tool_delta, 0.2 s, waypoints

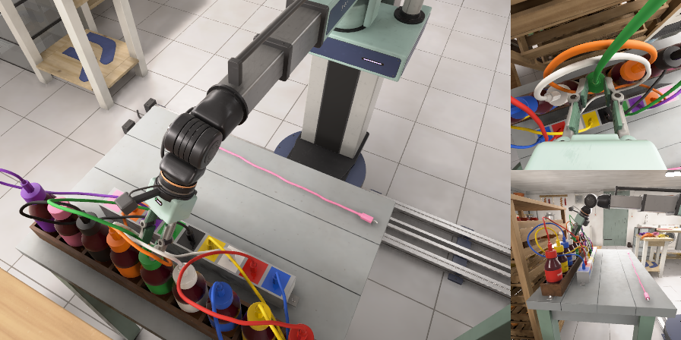R -196 657 322, -41 82 -40, -71 -2 70, 27. Base. Camera 1666, -1 80 60, 100 1 0

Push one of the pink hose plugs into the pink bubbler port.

R486501478499499498500 B500500500
